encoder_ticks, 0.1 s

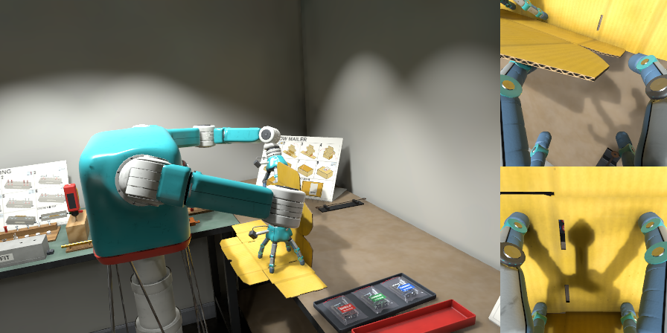R joints 69 26 -83 91 72 -77 33, 411 -61 832, 0 0 -100, 69 73 0, 126, tips 0 -73 123, 74 0 122, 0 73 123, -73 0 123. L joints 67 53 -61 85 100 -73 13, 523 190 983, 1 -42 -91, -88 43 -21, 115, tips 0 64 123, 64 0 124, 0 -64 124, -64 0 124. Torso joints 491. Base. Camera 27 -1158 1461, 26 93 -26, 95 -29 -8
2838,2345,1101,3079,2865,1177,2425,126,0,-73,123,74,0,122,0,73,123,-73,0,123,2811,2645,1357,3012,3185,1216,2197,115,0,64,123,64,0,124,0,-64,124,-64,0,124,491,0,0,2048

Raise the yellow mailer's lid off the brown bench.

2828,2339,1092,3070,2853,1188,2430,118,0,-65,126,69,0,124,0,70,124,-68,0,125,2846,2577,1341,2852,3172,1234,2096,108,0,59,124,63,0,124,0,-63,124,-63,0,124,490,0,0,2048
